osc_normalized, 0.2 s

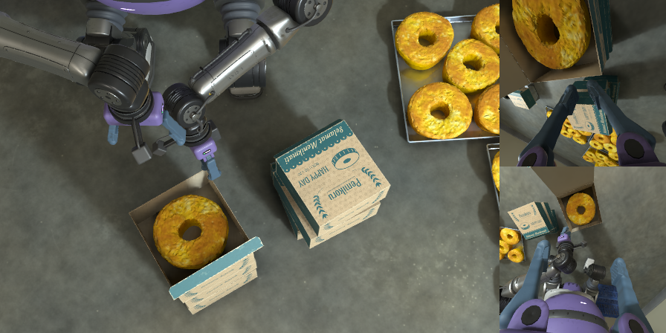R 510 56 766, 0 0 -100, 0 -100 0, 100. L 438 127 414, 28 18 -95, -80 -51 -33, 16. Camera 965 295 1834, -35 -5 -94, -3 100 -5

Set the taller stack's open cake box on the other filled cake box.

[0.000, 0.000, 0.000, 0.000, 0.000, 0.000, -1.00, 0.093, -0.266, 0.003, 0.002, 0.002, 0.014, 0.67]
